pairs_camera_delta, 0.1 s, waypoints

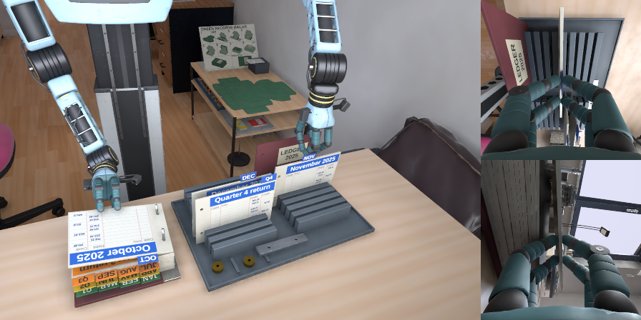R -310 118 828, 37 53 -76, 16 -84 -51, 3, tips 18 -11 130, 19 8 131, -19 9 131, -19 -10 131. L 184 -31 920, -6 80 59, 42 56 -72, 1, tips 18 10 129, 19 -8 128, -19 -8 129, -19 8 129. Base. Camera 1438, 6 -81 -59

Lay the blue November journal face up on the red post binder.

R: position x=-7 y=-1 z=+1 rotation rx=-0.6 ry=+0.2 rz=-0.5 grip=+4 thumb thumb_x=+0 thumb_y=-3 thumb_z=+0 index index_x=+0 index_y=+2 index_z=+0 middle middle_x=+0 middle_y=+2 middle_z=+0 ring ring_x=+0 ring_y=-3 ring_z=+0 | L: position x=+0 y=+14 z=+8 rotation rx=-0.2 ry=+0.5 rz=-0.1 grip=-1 thumb thumb_x=+0 thumb_y=-2 thumb_z=-1 index index_x=+0 index_y=+3 index_z=-1 middle middle_x=+0 middle_y=+4 middle_z=-2 ring ring_x=+0 ring_y=-4 ring_z=-2 | base forward=+0 left=-1 turn_left=+0.0
